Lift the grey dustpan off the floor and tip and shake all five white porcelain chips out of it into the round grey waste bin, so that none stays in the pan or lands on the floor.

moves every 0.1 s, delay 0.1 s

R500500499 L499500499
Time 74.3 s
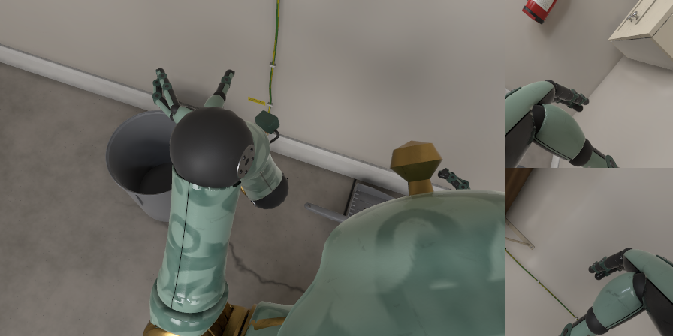C566 R575672320416496555555495583081t513490603i518589604m503590605e614627273 L482638354497506600600502503080t513510603i518411604m503411605e493589299

Lm500501500
Li498500500m500516499
Li496500500m500537488
Li496500500m501548468
Li497500500m502537463
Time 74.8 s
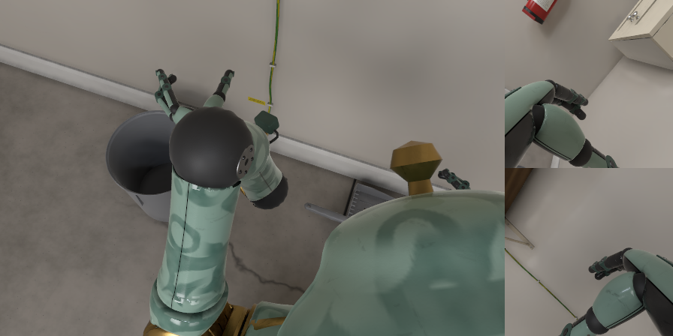C566 R575672320416496555555495583081t513490603i518589604m503590605e614627273 L482638354497506600600502503069t513510603i515411604m504446594e493589299

Lm501517472
hold
Lm500502494
Lm500500496
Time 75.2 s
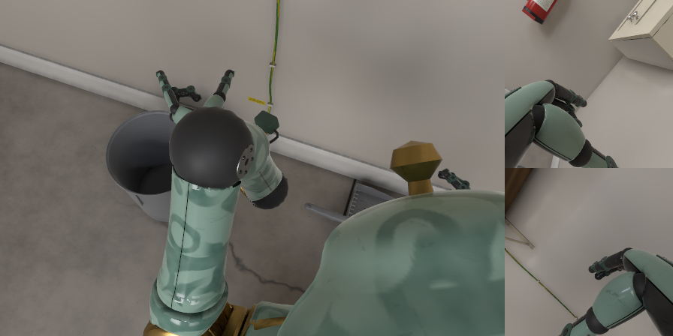C566 R575672320416496555555495583081t513490603i518589604m503590605e614627273 L482638354497506600600502503060t513510603i513411604m505463566e493589299

L502502500500501501500
L506506502499502502500t500499500
R499500500 L513513505498504504500t500497501i500503501m500500499
L520520508497506506500t500489503i500510503m501500497
